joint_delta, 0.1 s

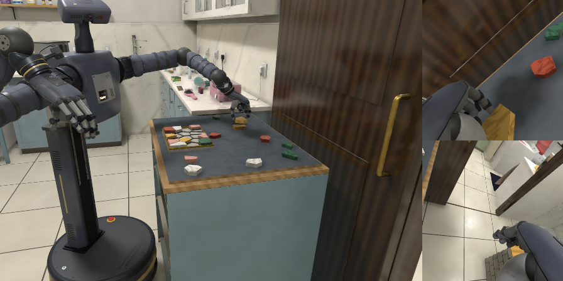R joints -28 75 71 115 87 -98 11, 367 -494 1098, 0 0 -100, 100 0 0, 96, tips 15 -12 123, 21 106 124, 4 106 125, -13 107 122, -28 104 102. L joints 102 48 -112 93 59 -66 80, 644 297 925, 2 1 -100, -91 -42 -3, 29, tips 15 -15 124, 15 -74 126, 7 -44 64, -10 -41 57, -21 -40 52. Torso joints 640. Base. Camera 869 -1061 1334, -25 90 -36, 96 27 1

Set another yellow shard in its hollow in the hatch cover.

R500500501500500500500500 L509500501580494507492485t501487498i501512498m500499498r500500500l500499499 B500500500
